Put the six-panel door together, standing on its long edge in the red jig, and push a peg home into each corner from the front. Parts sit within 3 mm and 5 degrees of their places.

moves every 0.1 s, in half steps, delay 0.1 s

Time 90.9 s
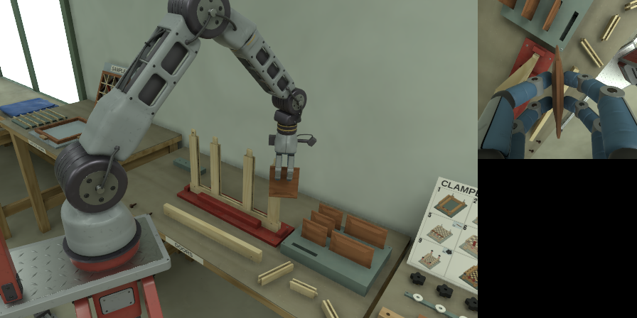C527 R533639501500600500498500400009t519488646i518513646m482513647r482488647e475515459

R427474545500440500500
R427474545500440502500
R429476545500438502500
R429476547500438500500
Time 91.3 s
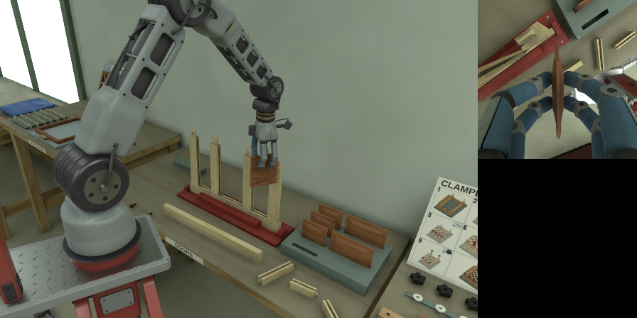C527 R519634510500600500537500407009t519488646i518513646m482513647r482488647e467511461

R430474549500440500500
R432476550500440502500
R434476550500440502500
R434474550502440502500
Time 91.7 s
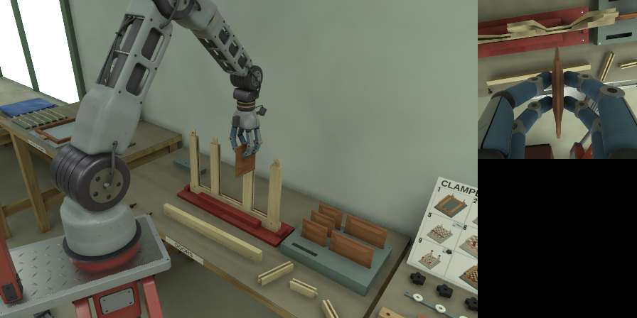C527 R503628522500600500577500437009t519488646i518513646m482513647r482488647e456507464

R434474552502440500500
R434476554500438500500
R436476556500438500500
R438474556500440502500
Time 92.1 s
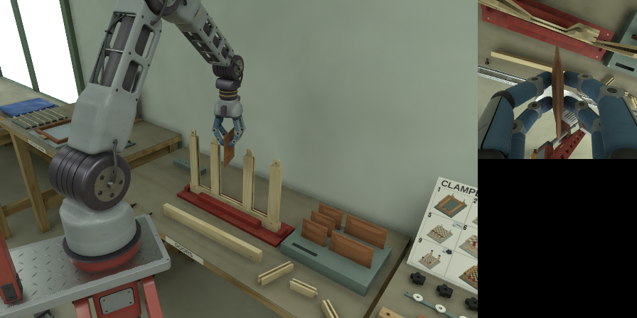C527 R489623533501600500597499477009t519488646i518513646m482513647r482488647e449506467

R436474556500440502500
R438474560502440500500
R438474560502440500500
R438474560500438502500
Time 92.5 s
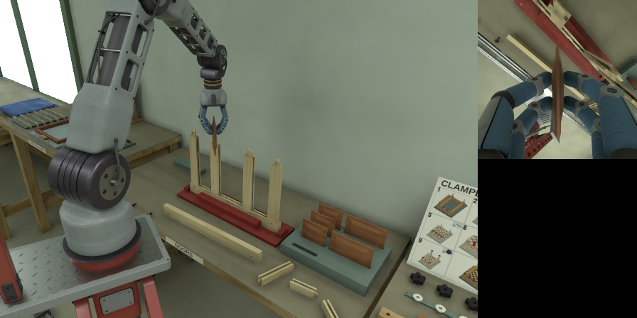C527 R477618544500600501599499516009t519488646i518513646m482513647r482488647e444506470

R438476562500438502500
R438476562500440500500
R441476566500440500500
R451480573502442500500
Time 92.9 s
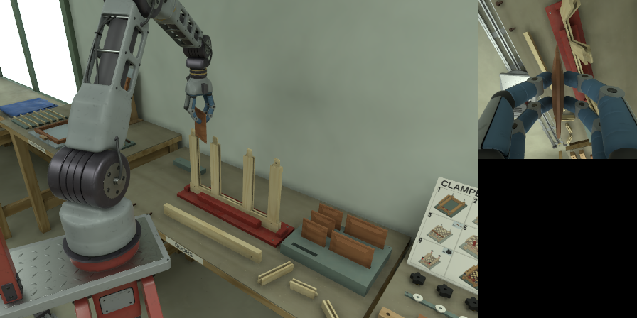C527 R464613557500600500582500557009t519488646i518513646m482513647r482488647e439508475

R487496579502458502500
R521510580500476502500
R539520569
R535516550
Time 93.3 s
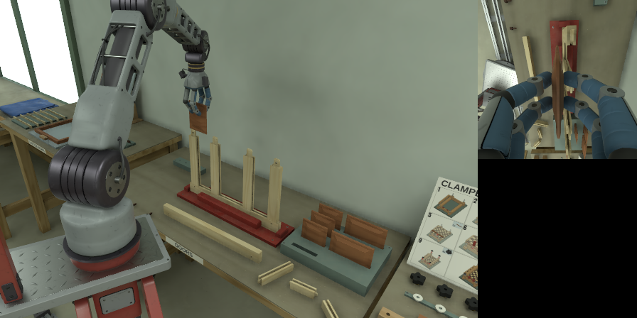C527 R463613573499600500564501577009t519488646i518513646m482513647r482488647e439517486

R524510528
hold
hold
hold
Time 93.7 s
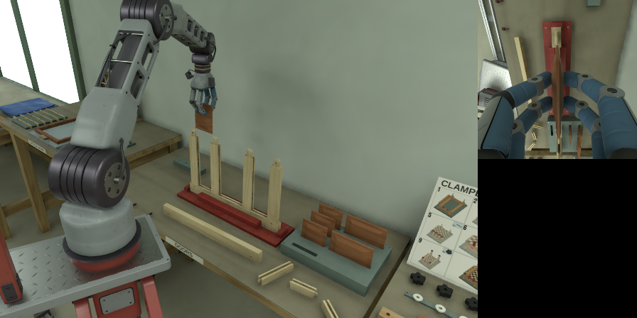C527 R467615578499600500564501577009t519488646i518513646m482513647r482488647e442523492

R498518498500498498500
R498538498500498496500
R498546498i501485493m501483493r501518492
R500540498
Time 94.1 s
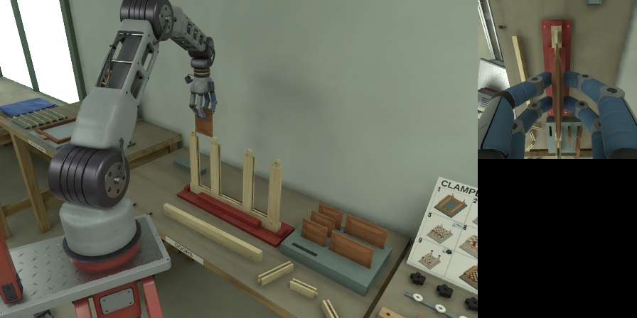C527 R467620578501600500563500577009t519488646i518513646m482513647r482488647e441524493

R500536500
R500532500
R500520500
hold
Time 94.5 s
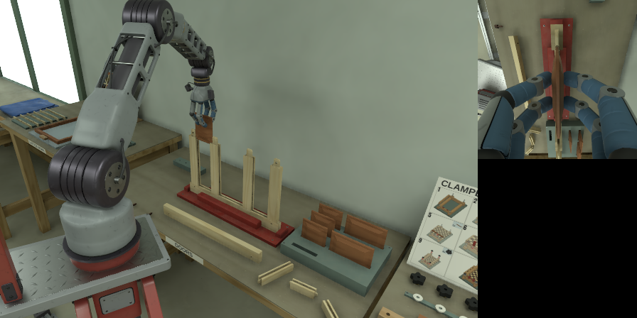C527 R467627578501600500563499577009t519488646i518513646m482513647r482488647e442526495

hold
hold
R500528500
R498560498502500496500
R498578498509500493500
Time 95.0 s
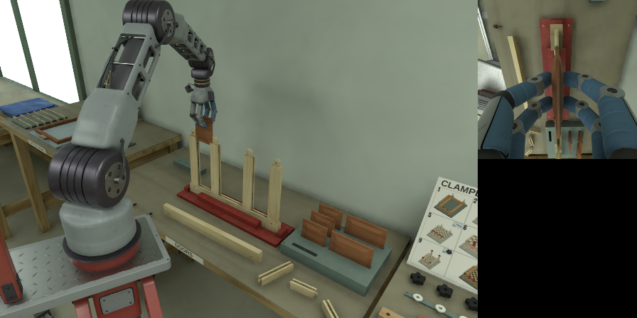C527 R467631578501600500563499577009t519488646i518513646m482513647r482488647e442528497

R496578496515498487500
R498580496519500485500
R496582496519500485500
R496586496515500489500
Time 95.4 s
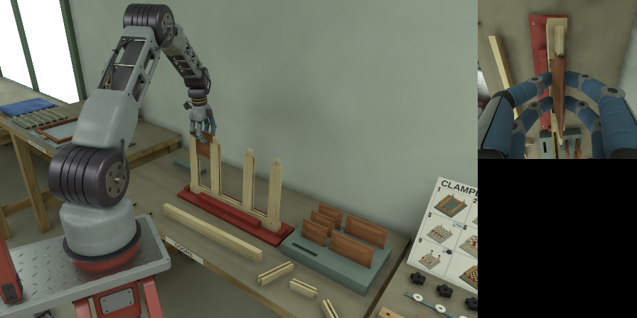C527 R467648578510599511563485577009t519489646i518514646m482514647r482489646e441530499

R496594498509500493500t499509496i501483492m501482492r501516492
R500598500i501483492m501482492r501516493
R500596500
R500584500
